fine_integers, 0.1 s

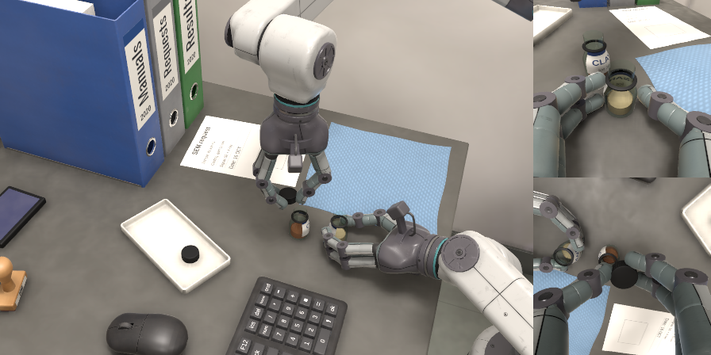R 631 -307 100, 4 5 -100, 92 -39 1, 14, tips 0 -17 144, 12 11 145, -12 18 146. L 555 -273 22, 41 -84 -35, -90 -44 0, 31, tips 0 24 146, 12 -23 147, -12 -26 147. Camera 936 246 740, -31 -65 -69, -91 42 2
63114,-30704,9979,-25990,-17216,-955,1396,0,-1678,14412,1151,1066,14547,-1151,1789,14592,55456,-27313,2217,18434,-11538,12879,3092,0,2355,14552,1151,-2328,14685,-1152,-2567,14734

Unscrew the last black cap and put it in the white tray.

68318,-33089,9571,-28459,-12990,-1719,35,0,928,13047,1152,-634,13749,-1151,-711,13407,55474,-27304,2252,18421,-11532,12886,5740,0,3955,14552,1151,-3828,14686,-1152,-3967,14634
